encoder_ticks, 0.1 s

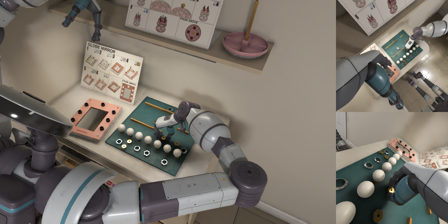R joints 120 58 -97 108 116 -58 -57, 646 -178 28, 1 0 -100, -10 99 0, 16, tips 22 40 153, 34 78 154, 9 75 154. L joints 162 39 -88 82 132 -115 45, 575 154 587, -68 0 -74, -71 27 65, 119, tips 21 14 152, 30 -130 154, 6 -130 154. Torso joints 353. Base. Camera -89 -512 1017, 65 28 -70, 42 -91 3
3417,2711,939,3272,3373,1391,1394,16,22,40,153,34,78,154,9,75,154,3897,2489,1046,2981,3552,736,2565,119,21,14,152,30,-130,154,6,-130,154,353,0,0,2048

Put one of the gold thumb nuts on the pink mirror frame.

3423,2711,944,3275,3375,1384,1401,2,22,49,150,33,72,153,9,71,152,3897,2489,1046,2982,3552,736,2566,119,21,14,152,30,-130,154,6,-130,154,353,0,0,2048
